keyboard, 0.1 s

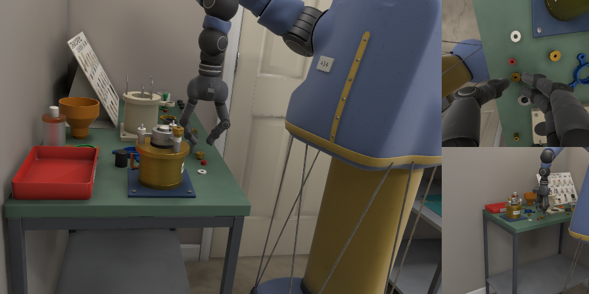R -10 333 1017, 0 100 0, -100 0 -5, 21, tips 0 -23 175, 15 21 177, -15 21 177. Camera 400, 4 33 94, 99 -13 0

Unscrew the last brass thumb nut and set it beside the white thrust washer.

> a1 r10 s4 e10 z7
